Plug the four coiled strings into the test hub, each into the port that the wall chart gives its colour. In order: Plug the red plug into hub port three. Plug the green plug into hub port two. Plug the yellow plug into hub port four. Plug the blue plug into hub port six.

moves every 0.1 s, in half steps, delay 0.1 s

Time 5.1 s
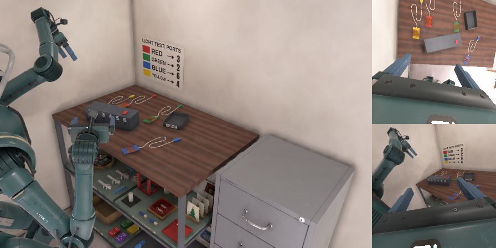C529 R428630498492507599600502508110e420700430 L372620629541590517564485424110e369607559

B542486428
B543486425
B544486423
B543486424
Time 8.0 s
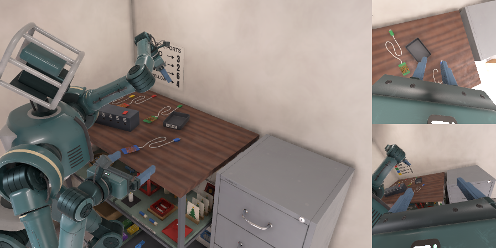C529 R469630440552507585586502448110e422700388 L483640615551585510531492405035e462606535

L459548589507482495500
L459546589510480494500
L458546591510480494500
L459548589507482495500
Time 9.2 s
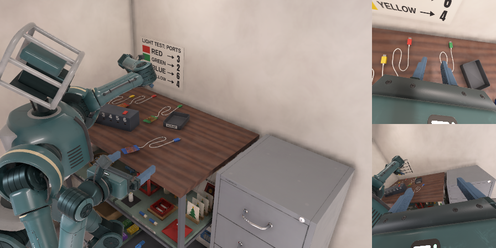C529 R469630440551507585586502448110e422700388 L455672676551574544566499425035e460620582

L462548586508482493500e467530564
L476552582504488495500
L493556573503494499500
L513556560
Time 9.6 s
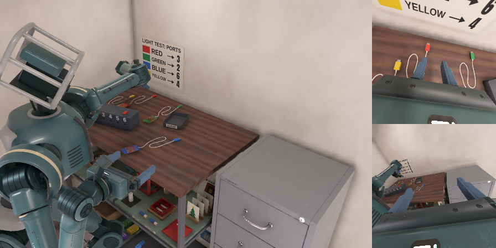C529 R469630440551507585586502448110e422700388 L448683694548570553574500433035e452627597

L526554546
L525540530501500498500
L519524516
L512510508
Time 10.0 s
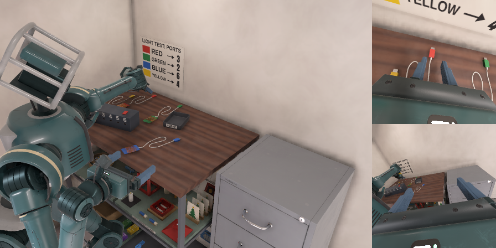C529 R469630440551507585586502448110e422700388 L452694703548569554575500433035e447635604

L509504504
hold
L502500501
hold
L502500501
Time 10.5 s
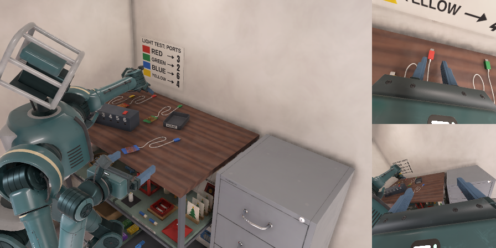C529 R469630440552507585586502448110e422700388 L453694704548569554574500433035e446636605

hold
hold
hold
L505502507
L510508516
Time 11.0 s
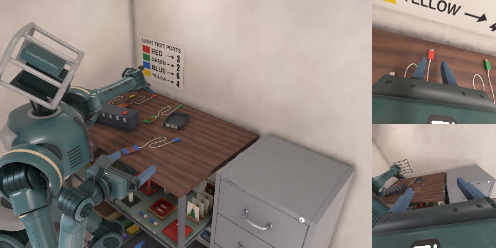C529 R469630440552507585586502448110e422699388 L454695705548569554574500433035e446636605

L513516529
L516520535500498500500
L515526528
L512528517
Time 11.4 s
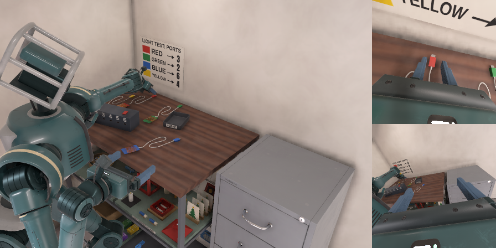C529 R469630440551507585586502448110e422700388 L457698711548569554575500434035e442640609

L506526510
L504520506
L501510503
L500504500
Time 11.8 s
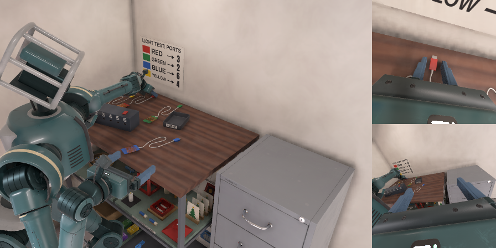C529 R469630440552507585586502448110e422700388 L458703713548569554575500434035e439645611

hold
L500500500500500500464
hold
hold
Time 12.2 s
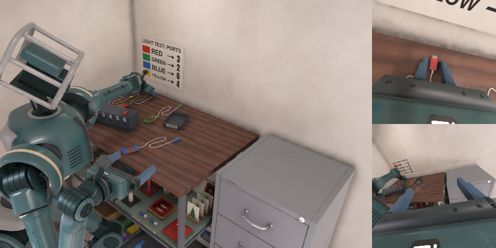C529 R469630440552507585586502448110e422700388 L458704713548569554575500434025e439645611

hold
hold
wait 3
L501490498
L499476497
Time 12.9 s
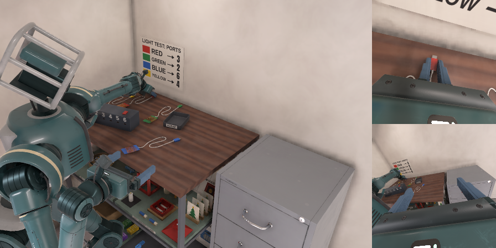C529 R469630440552507585586502448110e422700388 L458703713548569554575500434017e439645611

L498454495
L494434490
L485422475
L474424458
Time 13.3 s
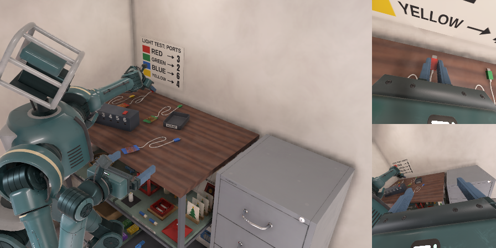C529 R469630440552507585586502448110e422699388 L457692711548569554575500434017e442639609

L463438439500496500500
L456460425500494500500
L454474417500492500500
L451482414499492502500
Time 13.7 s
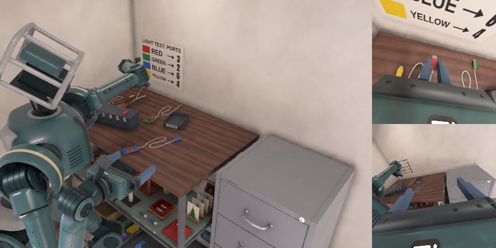C529 R469630440552507585585502448110e422699388 L449680697546569556577500436017e450628599

L449486413497492501500
L448488415497492501500
L448488415499492502500e520474454
L452488416500492500500e517476457
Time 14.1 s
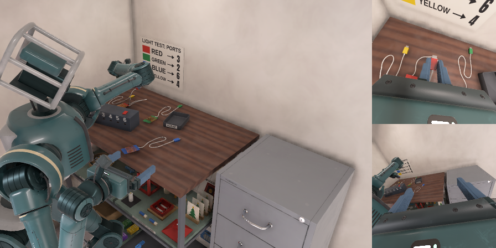C529 R469630440552507585586502448110e422699388 L437676678542569559581500442017e458622588

L458490426500492500500e514482462
L465492440499494502500
L476498462497496501500
L488500479
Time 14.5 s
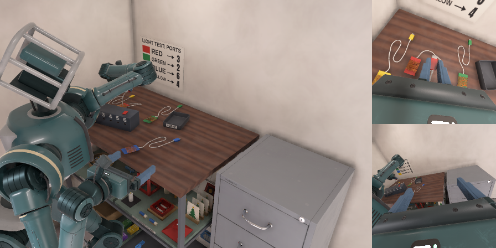C529 R469630440552507585586502448110e422699388 L428673663539569561584500446017e461618580

L495502491
hold
hold
hold
hold
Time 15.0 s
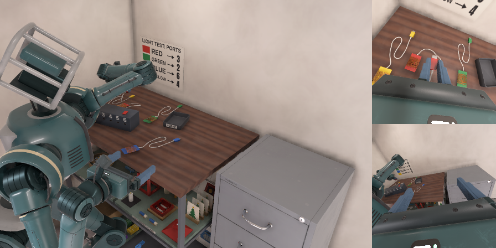C529 R469630440552507585586502448110e422700388 L428674661538570561585500447017e461617579

hold
L497500501
L496500505 B501498500
L495500506 B502497500
L495498506 B504496500
L493500510 B505495501
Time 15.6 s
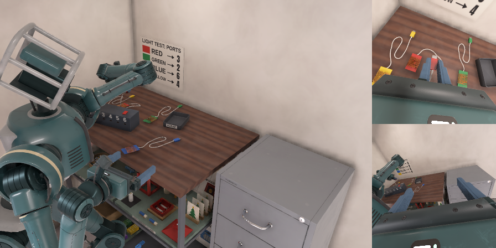C529 R469630439552507585586502448110e422700388 L427674661538570561585500447017e461617579

L492500512 B505494501
L488500514 B506493500
L486500515 B507492500
L485500517 B508492501
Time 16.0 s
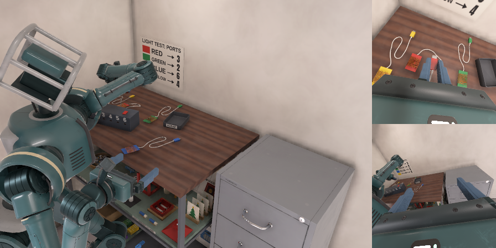C529 R471630437551507586586502448110e425700385 L427674661538570561585500447017e461618580

L484498519 B509491501
L484500519 B509490500
L484498519 B509489500
L481498522 B510489501
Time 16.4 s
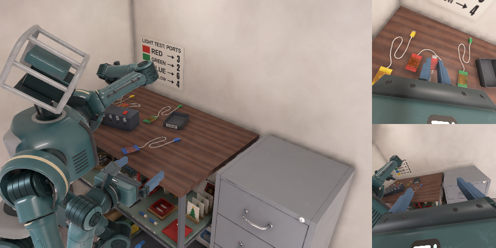C529 R475630433551507586586502449110e428700381 L427674661538570561585500447017e462618580

L481500524 B511489501
L481502524 B511488500
L480500523 B511488500
L481498522 B511488501
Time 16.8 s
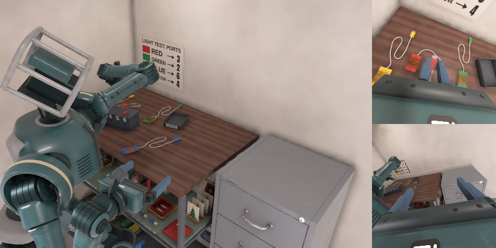C529 R480630428551507586586502449110e433700376 L427674661538570561585500447017e463619581

L480500523 B511488501
L480500523 B510488501
L482498523 B510488501
L482500523502502501500 B510489500
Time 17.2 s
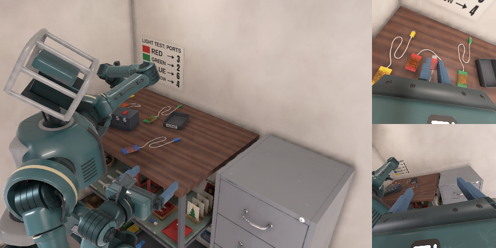C529 R485630422551507586586502449110e438700370 L427674661538570561585500447017e463620581

L483500521 B510489500
L483500521 B510490501
L482498518 B509490501
L485500517 B508491500
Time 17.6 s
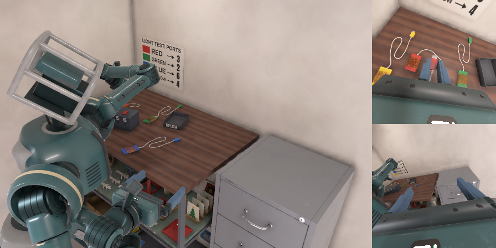C529 R489630418551507586586502449110e443700366 L427674661538569561585500447017e464621580

L488500516 B507492500
L488500514 B507493500
L489500513 B506493501
L490500511 B505494501
